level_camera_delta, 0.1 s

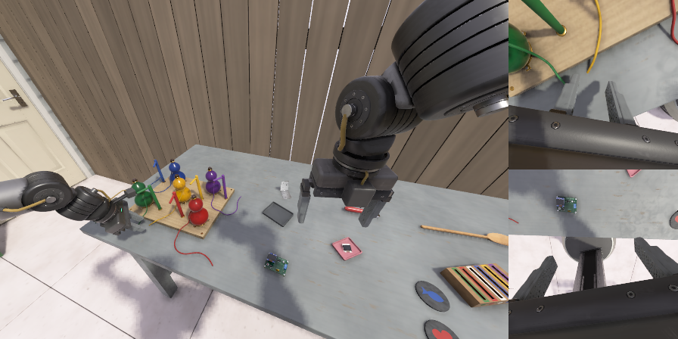R 153 267 215, 0 100 0, 100 0 -7, 110. L -429 534 401, 23 91 36, 53 19 -82, 37. Camera 582, 0 58 82, 100 0 0

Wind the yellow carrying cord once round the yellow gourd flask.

R500500499500500500500 L493461489500500501506
